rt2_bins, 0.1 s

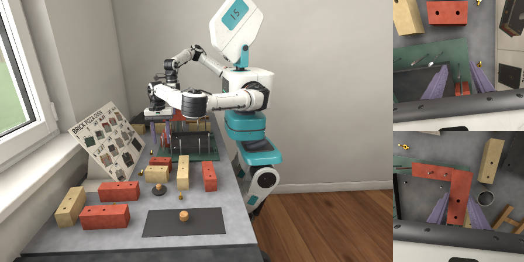R 432 -93 170, 0 0 -100, -1 -100 0, 44. L 480 149 90, 0 0 -100, 100 -1 0, 55. Base. Camera 321 1106 521, -1 -93 -37, -100 3 -3

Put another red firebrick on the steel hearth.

0 128 128 126 128 128 128 188 128 128 128 128 128 128 146 128 128 128
